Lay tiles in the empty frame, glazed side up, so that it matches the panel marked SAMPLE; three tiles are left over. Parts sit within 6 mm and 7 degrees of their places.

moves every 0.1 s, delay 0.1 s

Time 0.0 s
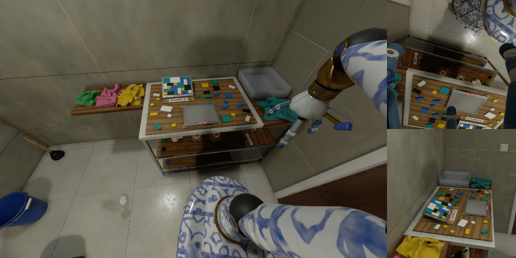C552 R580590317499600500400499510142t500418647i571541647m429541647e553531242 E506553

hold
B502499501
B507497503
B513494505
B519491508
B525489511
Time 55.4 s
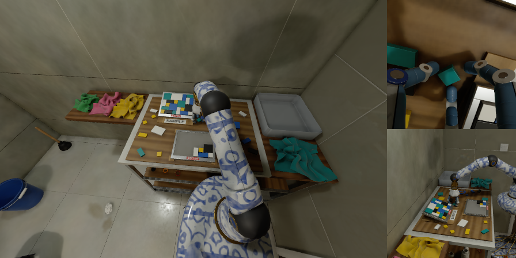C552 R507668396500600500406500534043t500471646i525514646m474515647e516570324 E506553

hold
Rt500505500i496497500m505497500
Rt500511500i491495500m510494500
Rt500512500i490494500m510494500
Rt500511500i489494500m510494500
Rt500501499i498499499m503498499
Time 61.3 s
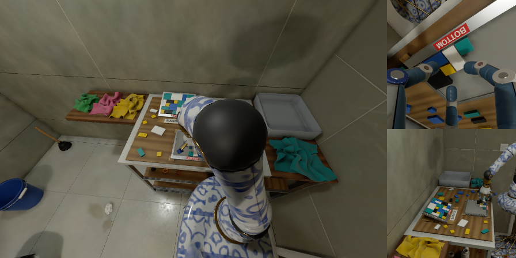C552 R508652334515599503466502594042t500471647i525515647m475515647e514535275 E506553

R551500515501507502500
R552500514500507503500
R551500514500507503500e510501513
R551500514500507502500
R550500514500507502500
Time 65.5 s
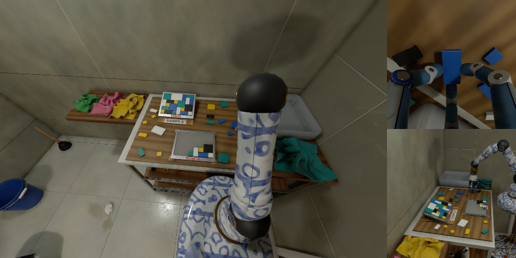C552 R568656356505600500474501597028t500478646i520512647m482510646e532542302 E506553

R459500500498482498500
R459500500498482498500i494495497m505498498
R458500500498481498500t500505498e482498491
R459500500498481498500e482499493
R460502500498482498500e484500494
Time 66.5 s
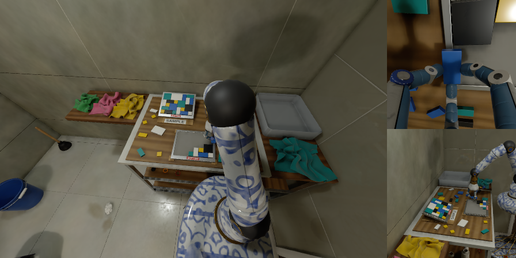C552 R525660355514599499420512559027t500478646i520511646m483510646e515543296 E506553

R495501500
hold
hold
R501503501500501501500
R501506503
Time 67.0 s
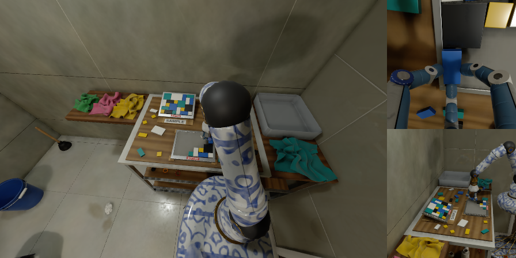C552 R524661355513599499419511558027t500478646i520511646m483510646e515543296 E506553

R501507503500501501500
R501507501
R501506500500500501500
R500504500
R500502499t500506498i493494497m504498498
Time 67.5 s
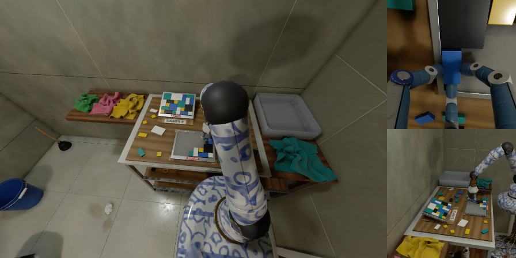C552 R524664356512599499419510558027t500478646i520511646m483510646e515545299 E506553

R500501498
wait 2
R500500500
hold
Rt500504498i495495497m503498499
Rt500501500i498498500m501499500
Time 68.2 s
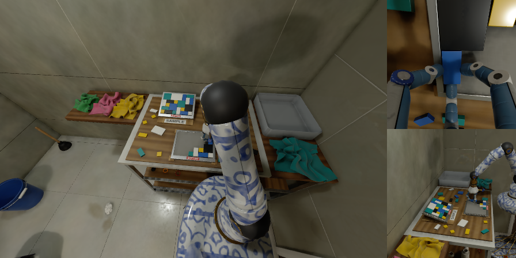C552 R524665355512599499419510558027t500479646i520511646m482510646e515545299 E506553

Rt500499500i501500500m499500500
Rt500499500i501501500m499501500
Rt500498500i502501500m498501500
Rt500498500i502501500m498502500
Rt500495500i505503500m495503500
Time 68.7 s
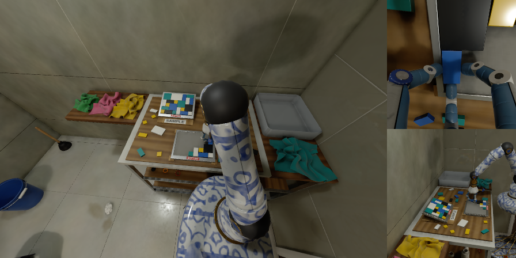C552 R524665355512599499419510558031t500476647i521512646m480511646e515545299 E506553

Rt500494500i506503500m495503500
Rt500496500i506504500
Ri505503500
Ri504503501
Rm499501500
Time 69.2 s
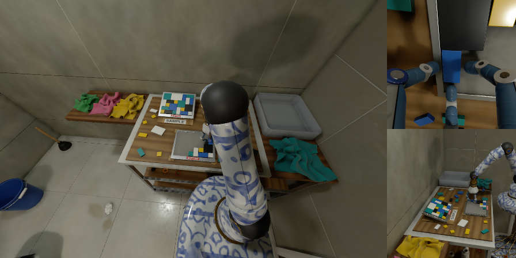C552 R524665355512599499419510558043t500471647i526515646m476514647e515545299 E506553

R500498500
R501489500
R503480503i499499500
R513474511500502500500i497498500
R525473521500503501500
R535484528500503502500
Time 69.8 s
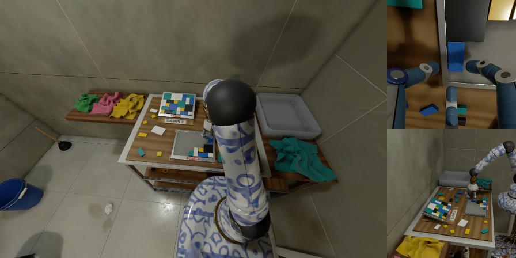C552 R528655359511599499420510560044t500471647i527516647m475515647e519542297 E506553

R541495532501503502500e512512524
R542500534501503502500
R542500535501503502500
R542500534501503502500
R542500534501503502500
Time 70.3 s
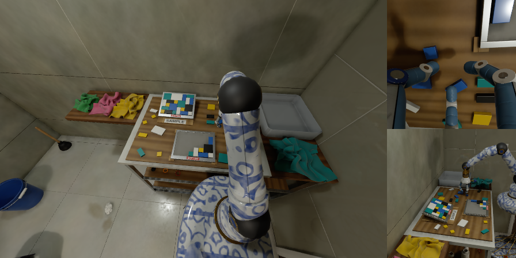C552 R548653376507600499423506564043t500471647i525515647m475515647e526549309 E506553

R542500534501504501500
R541501534502504501500
R541502534502503502500
R541504533501503502500
R540511533501503502500
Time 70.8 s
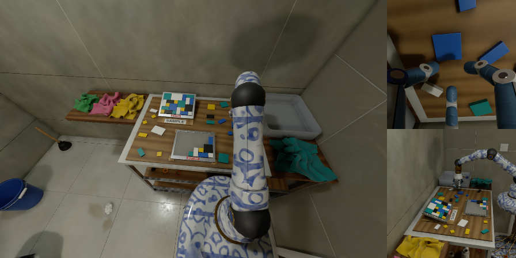C552 R573653397503600499428503569043t500471647i525515647m475515647e544568327 E506553

R537517531502503502500
R529519524502503501500
R520517517
R510510510
hold
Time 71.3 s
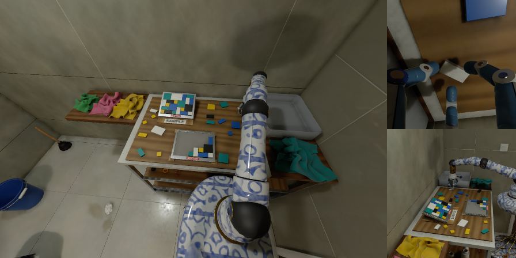C552 R589661410500600499431501572043t500471647i525515647m475515647e559590335 E506553

hold
hold
R500505500
R500509500500500501500
R500512500
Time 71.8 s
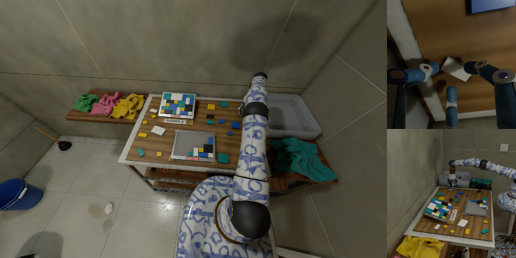C552 R589663410500600500431500572043t500471647i525515647m475515647e559591335 E506553

R500513500
R499510500
R500506500
R500503500
hold
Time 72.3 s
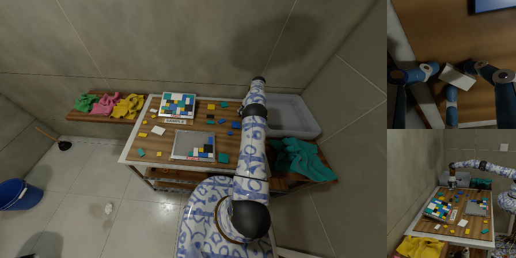C552 R589668410500600500431500572043t500471647i525515647m475515647e559593336 E506553

hold
Rt500506500i495497500m505497500
Rt500511500i490494500m510494500
Rt500512500i490494500m510494500
Rt500512500i488493500m511494500
Rt500504500i494497499m502499499
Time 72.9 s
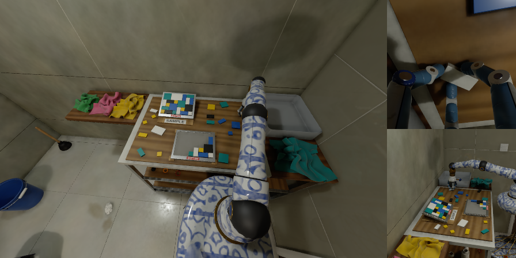C552 R589668410499600500431499572027t500481647i521512648m482511648e559593336 E506553

Rt500503497i493496496m506497496
Rt500504496i490495494m508495494
hold
R501496500500501499500i491496496m507496497
R500486500
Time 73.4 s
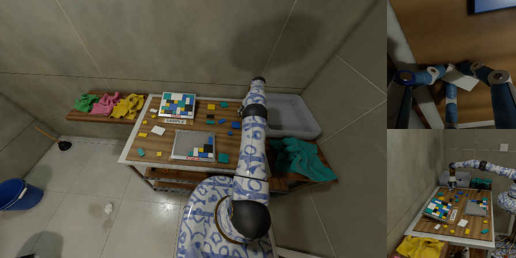C552 R589668410500600500432500573026t500481646i520511647m482510646e559593336 E506553

R494475495500503499500
R484469487499508498500
R472474479498512497500e464457489
R464487472497513496500m509497497e457459486
R459496468497513496500e457462483
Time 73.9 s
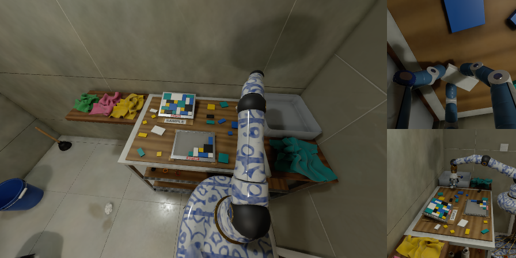C552 R578656401504600498444504583026t500481646i520512647m482510647e545573330 E506553

R459499468498513497500e460469482
R459499468498513497500
R459499467497513496500
R458500467497513496500
R458500468498513496500
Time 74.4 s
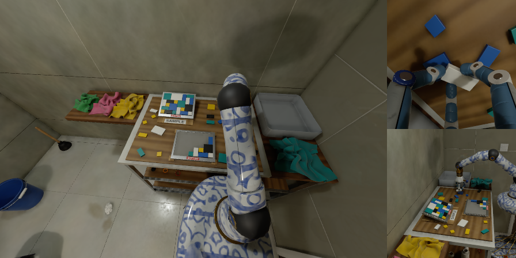C552 R556656383510599493466510594026t500481646i520511647m482510647e525558318 E506553

R458500468498514496500
R458499467498514496500
R458500468499513496500
R458501468499513496500
R459502468499513496500e472496477
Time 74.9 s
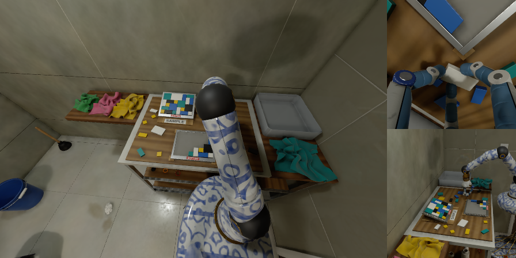C552 R533656365515598489492512599026t500481646i520511647m482510647e509551304 E506553

R459504469499512496500
R464505473499510496500
R473506478499508497500
R483505486499505498500t500503499m509498496
R492502494
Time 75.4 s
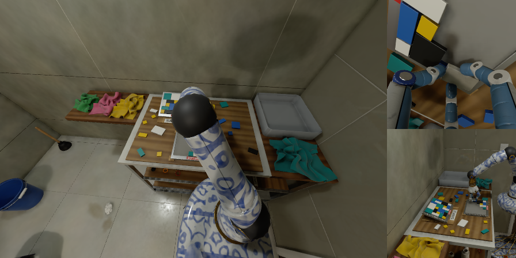C552 R516659351520597485510513599026t500481646i520511647m482510647e499551295 E506553

hold
hold
hold
R500503499500502499500
R500506498500503497500
R500507498500502497500
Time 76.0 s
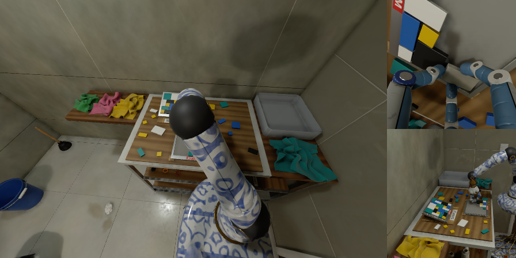C552 R516660351521597484512513598026t500481646i520511647m482510646e497552295 E506553

R500507499501502498500
R501506499
R501504499
R501502498
R502501498
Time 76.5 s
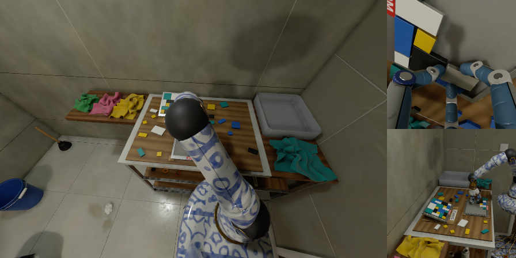C552 R516663350523596485515512598026t500481646i520511647m482510646e496553295 E506553

Ri491498497
R501500499
hold
hold
Rt500502499i493498498m507498498
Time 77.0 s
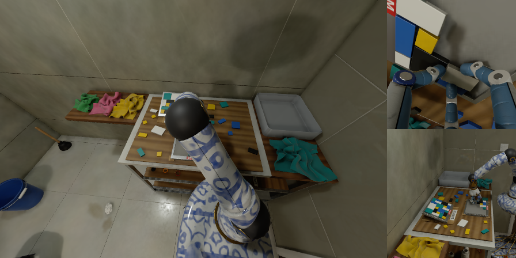C552 R517663349523596485515512598026t500481646i520512647m482511646e496553295 E506553

Rt500501499i498499499m502499499
Rt500499500i501500500m499500500
Rt500499500i501501500m499501500
Rt500498500i501501500m499501500
Rt500497500i502501500m498502500
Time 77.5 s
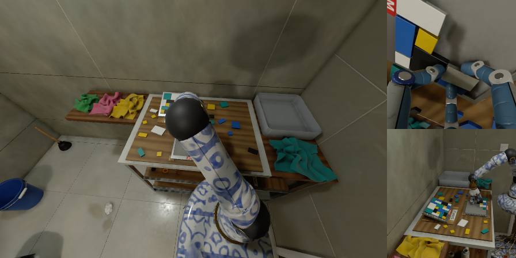C552 R517663349523596485515512598029t500480646i522513647m480511647e496553295 E506553

Rt500493500i505503499m495503499
Rt500493501i504502500m495503500
Ri502501500
Rt500497500
hold
Rt500499500m499500500
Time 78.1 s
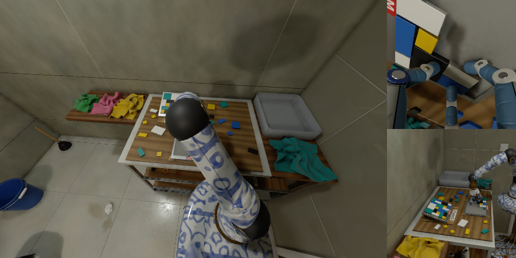C552 R517663349523596485515512598041t500472646i525514647m476514647e496553295 E506553

R500498500
R500490501
R501480503501501500500
R505474514503506502500
R510473526505511504500
R514483538507513505500
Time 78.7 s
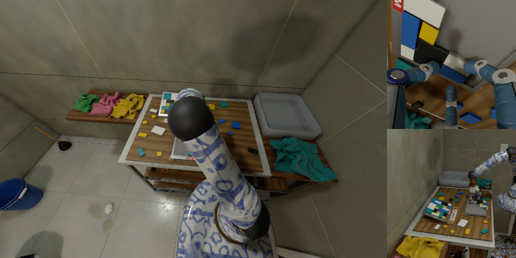C552 R518654354520597487521509597042t500471647i525514647m475514647e500549295 E506553

R516494545507514505500e507513526
R517501548507514505500
R517506548507514506500
R516514544506513506500
R514521540506513506500
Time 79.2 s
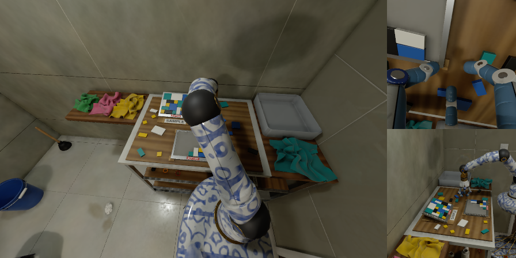C552 R526653379508600494546502589042t500471647i525514647m475514647e506559312 E506553

R511523532506511505500
R507519521504507504500
R503511510
R501505503
hold
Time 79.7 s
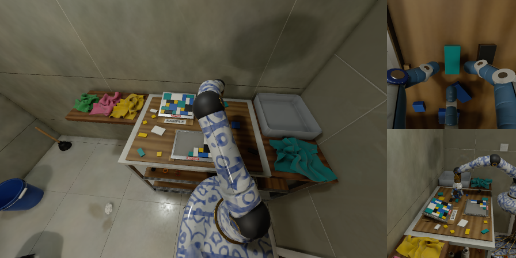C552 R530662392501600499558500582042t500471647i525514647m475514647e510567320 E506553

hold
R500504500
R500509499
R500512499
R500513499
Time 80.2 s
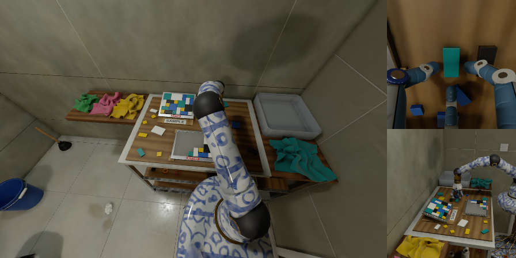C552 R530665392500600500558500582042t500471647i525514647m475514647e510568321 E506553

R500510499
R500507499e497504501
Re497503500
R500501500
hold
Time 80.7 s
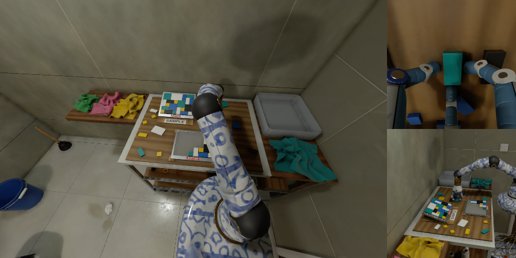C552 R530668391500600500558500582042t500471647i525514647m475514647e509569321 E506553

R500501500500500500500
Rt500503500i497499500m503499500
Rt500508500i492496500m507496500
Rt500512500i489494500m510494500
Rt500513500i489493500m511494500
Rt500512500i487492499m511494500
Rt500502498i494496497m503498498
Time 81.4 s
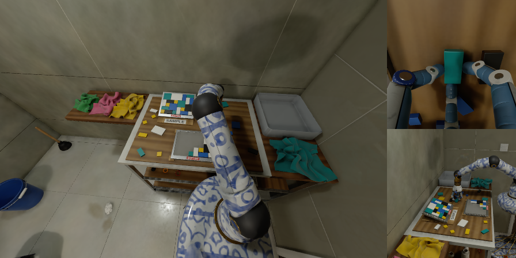C552 R530668392500600501558499582028t500481648i523513649m482511648e510569321 E506553

Rt500504496i490494494m507495495
Rt500505495i489494493m507495494
R501501499i489494495m506496496
R501494499
R500485498t500504498i492495497m504498498
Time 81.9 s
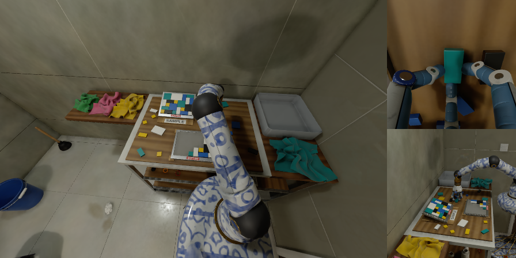C552 R530668391500600500558500582026t500481646i521513647m483509646e510569321 E506553

R498475491498500500500t500503499i494495498m503498499
R496471482496500501500t500504499
R494479471495500501500m504498499
R492491462494500500500t500506498i493494497m505498498
R491499458493500500500i492494497m506498498e491485481
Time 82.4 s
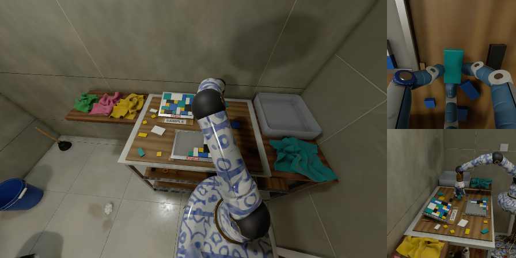C552 R528657381499600495557505582027t500480647i521513647m483509646e508559312 E506553

R491503460494501501500m506497497e491488483
R493505467495501500500e494490486
R495504477496500500500i492493496e497494491
R497503488
R500501496i493494497m504498499
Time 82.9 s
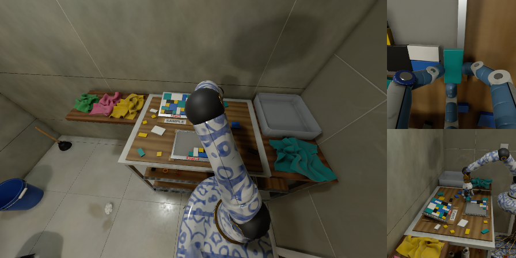C552 R524658364499599487558511581026t500480647i521512647m484509646e506554306 E506553

Rt500504498i494495497m502499499
hold
R500500500
R502503499500500502500t500505498m503498499
R503505498500499503500
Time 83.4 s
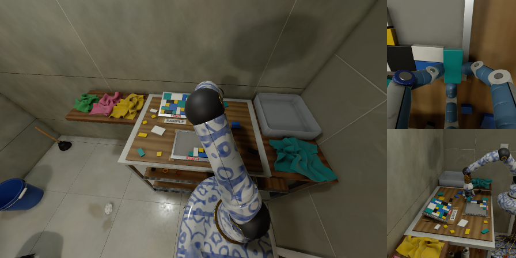C552 R524659363498599486558512581027t500480646i521512647m483510646e506554306 E506553

R503506498500499503500
R502507498
R502507499501500501500t500506498m504498498
R501505499i493495497
hold
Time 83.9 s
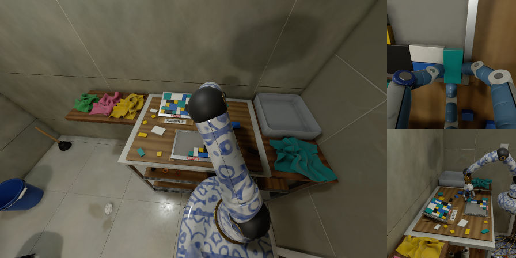C552 R525663362495599487557514581026t500480647i521512647m483509646e508554307 E506553

Ri493494497
hold
hold
R500499501
R500499502
hold
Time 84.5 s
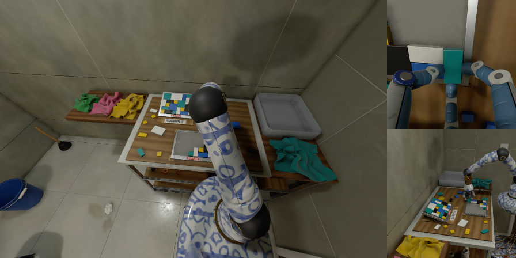C552 R525663363495599487557514581026t500480647i521512647m484509646e508554307 E506553

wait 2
Rt500503499i496497499m501499500
Rt500501500i499500500m501500500
Rt500499500i501500500m499501500
Rt500498500i501501500m499501500
Rt500497500i502501500m498501500
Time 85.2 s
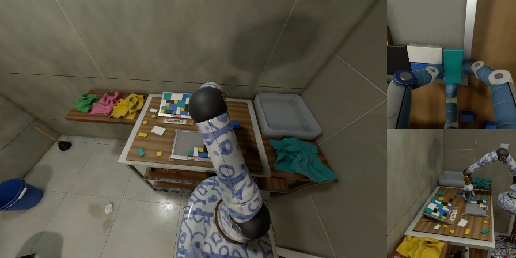C552 R525663363495599487557514581029t500479647i523513648m483510646e508554307 E506553

Rt500497500i502501500m497501500
Rt500495500i503501499m495503500
Ri500500499
hold
hold
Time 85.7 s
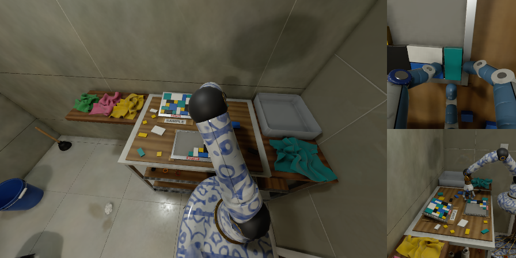C552 R525663363495599487557514581038t500474647i525514647m478513646e508554307 E506553

R500496500
R500488500
R501487500
R501494499
hold
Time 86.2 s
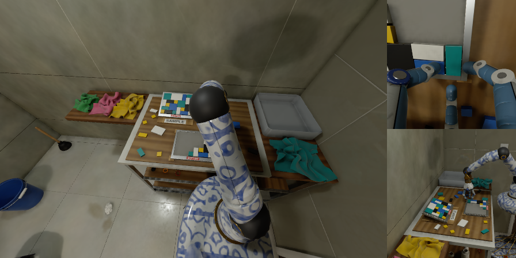C552 R525659363495599487557513581038t500473647i524514647m477513646e509553306 E506553

hold
R505496514503501500500t500498500i501501500m497501500
R512493530506502500500t500492500i506504500m493504500
R517493539508503501500t500487500i511506500m488507500
R519495545510504501500t500485500i513507500m487508500
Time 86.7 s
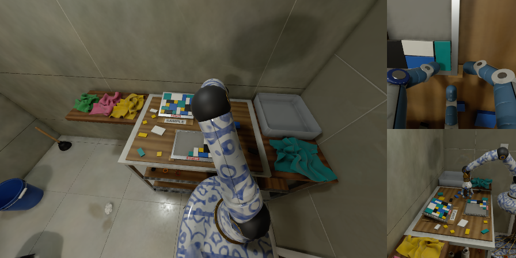C552 R529657372494600493558509581046t500469647i527516647m474515647e511555310 E506553

R519497548511504501500e510515519
R520499549511504501500e510517520
R520499548511504501500
R520500548511504501500i501501500
R520500549512504501500
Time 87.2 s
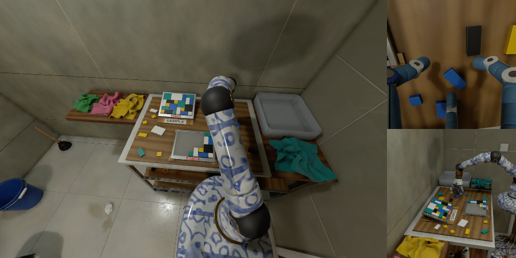C552 R539656399492599512564496576071t500456647i538522647m462522646e519565322 E506553

R519500548512504502500
R520500549512505502500
R520502549512504502500
R519504548512504502500
R518507546511504503500
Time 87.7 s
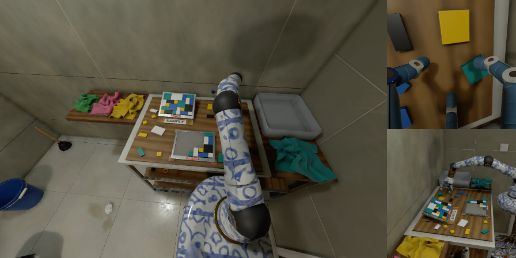C552 R550656426491595531570484569072t500456647i538522647m462522646e531579333 E506553

R515508538510503502500
R512508529508502501500
R506504516
hold
hold
